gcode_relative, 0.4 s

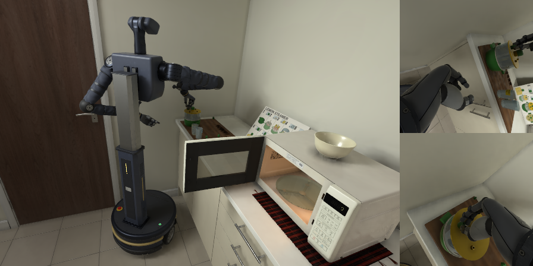R 463 -159 157, 0 0 -100, 93 -36 0, 4, tips 15 37 124, 24 56 126, 7 55 125, -10 41 57, -21 41 52. L 239 8 62, -1 -98 -18, -84 -9 53, 10, tips 15 -30 124, 15 -64 125, 6 -44 74, -10 -40 66, -22 -39 59. Base. Camera -1109 -838 701, 86 30 -41, 36 -93 6

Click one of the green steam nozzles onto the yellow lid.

T1 G91 G1 X0.0 Y-0.1 Z6.8 A0.0 B0.0 C0.0 S0.0
T1 M100 (index) -0.1 1.6 0.9
T1 M100 (little) -0.3 0.8 -1.0
